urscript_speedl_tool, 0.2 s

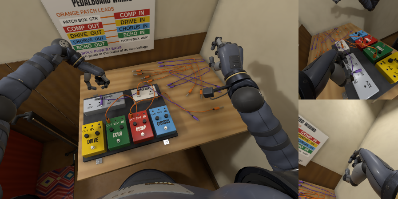R 234 308 427, -10 50 86, -4 -87 50, 10, tips 17 29 106, 18 65 108, 7 43 74, -10 41 66, -21 39 59. L -236 487 392, 7 90 -43, -99 1 -14, 11, tips 18 -29 106, 18 -65 107, 6 -44 74, -10 -40 66, -21 -39 60. Base. Head -6 55. Camera 605, 0 82 57, 100 0 0

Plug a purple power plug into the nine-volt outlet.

speedl(in_tool([0.000, 0.000, 0.000, 0.00, 0.00, 0.00]), a=5) # right
rq_move(229) # right
set_thumb([0.000, 0.000, 0.000]) # right
set_index([0.000, 0.000, 0.000]) # right
set_middle([0.000, 0.000, 0.000]) # right
set_ring([0.000, 0.000, 0.000]) # right
set_little([0.000, 0.000, 0.000]) # right
speedl(in_tool([-0.022, 0.003, 0.051, -0.07, 0.03, 0.05]), a=5) # left
rq_move(226) # left
set_thumb([0.000, 0.000, 0.000]) # left
set_index([0.000, 0.000, 0.000]) # left
set_middle([0.000, 0.000, 0.000]) # left
set_ring([0.000, 0.000, 0.000]) # left
set_little([0.000, 0.000, 0.000]) # left
set_base([0.000, 0.000, 0.00])
set_head([0.00, 0.00])
